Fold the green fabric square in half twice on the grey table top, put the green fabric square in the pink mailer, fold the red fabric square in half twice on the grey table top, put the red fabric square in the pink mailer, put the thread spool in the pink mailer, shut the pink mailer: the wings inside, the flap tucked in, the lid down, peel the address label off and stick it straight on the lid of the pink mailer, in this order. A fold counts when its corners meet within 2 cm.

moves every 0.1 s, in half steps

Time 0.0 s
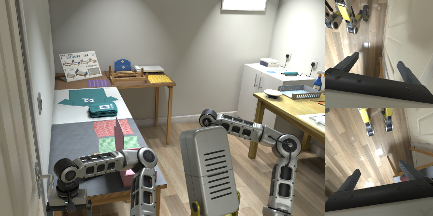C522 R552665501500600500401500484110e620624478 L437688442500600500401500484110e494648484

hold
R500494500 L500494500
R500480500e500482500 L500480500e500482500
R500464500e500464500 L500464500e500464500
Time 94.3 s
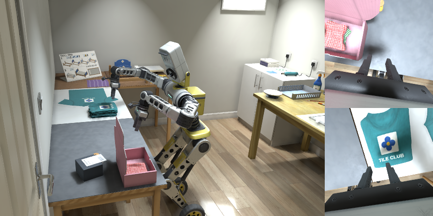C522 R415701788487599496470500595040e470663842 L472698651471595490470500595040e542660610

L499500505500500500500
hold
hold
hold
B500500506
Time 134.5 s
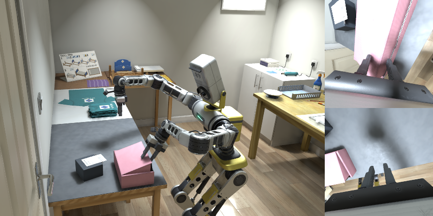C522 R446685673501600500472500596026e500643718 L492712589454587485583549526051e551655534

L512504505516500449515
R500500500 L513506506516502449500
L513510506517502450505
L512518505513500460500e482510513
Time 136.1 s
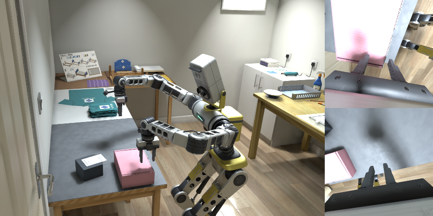C522 R446685673500600500472500596026e500643718 L493709580500600500596500529054e549655535

L478470413500500500489
L476472409
L476472409500500500490
L477472411
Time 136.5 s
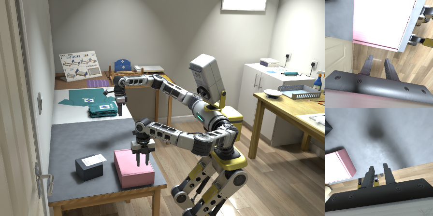C522 R446685673500600500472500596026e500643718 L489704563500600501596500529033e554655532

L479474414498500501486
L483480433
L488486456
L494492478
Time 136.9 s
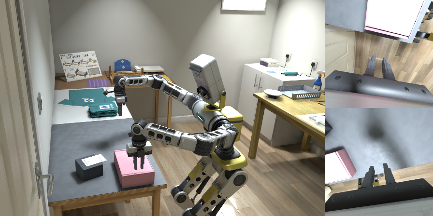C522 R446685673500600500472500596026e500643718 L485699548500600501596500529019e555654531

hold
hold
L500502500
R497502499501498502500
R490512492501488506500
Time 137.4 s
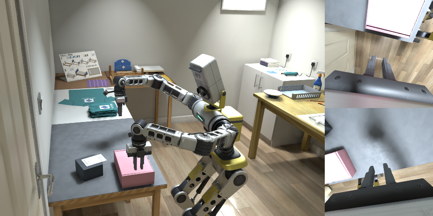C522 R445685673500600501472499596026e500643718 L485699547500600500596500529019e555654531

R479528480504474514500
R468544466509458523500
R459554450514442531500e484530481
R453558433515428537500e482542481
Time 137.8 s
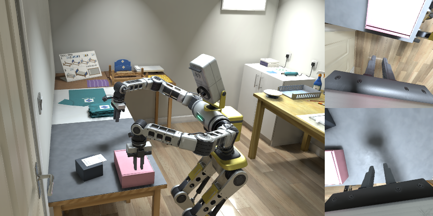C522 R439694666483598504445487583026e498646715 L485699547500600500596500529019e555654531

R456556414517414544500e481546479
R465552395517404548500e482546478
R479544378517400548500e485550479
R496532368517400548500e488552479
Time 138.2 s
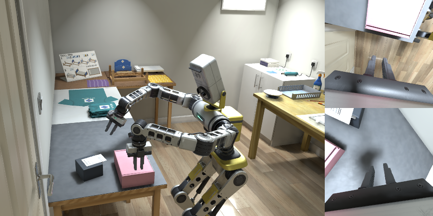C522 R431706644451587493415455528026e494657710 L485699547500600500596500529019e555654531

R515522368515404549500e490546480
R531512377510414545500e493542484 L500500500e501494502
R538502396507430540500e496536489
R535498421502448531500e497530490
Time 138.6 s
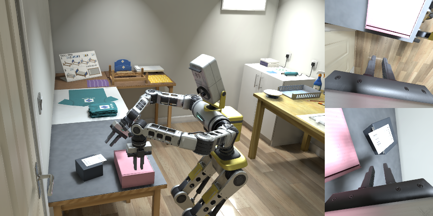C522 R436709618438570464436429472026e492666706 L485699547500600500596500529019e555654531

R525498448501466521500e499520498
R512500477501484509500e500510500
hold
R500500500500500500500
